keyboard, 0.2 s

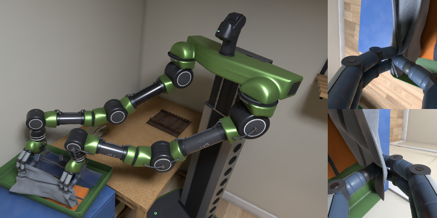R -520 810 675, -28 70 -65, -28 -71 -65, 0, tips 0 -10 143, 12 0 145, -12 2 145. L -308 807 589, -30 81 -50, 32 58 75, 0, tips 0 23 143, 12 9 142, -12 8 143. Base. Camera 939, 7 52 85, 99 -13 0

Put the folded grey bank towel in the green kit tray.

R> a1 f1 s2 i1 L> a3 f8 s8 i1
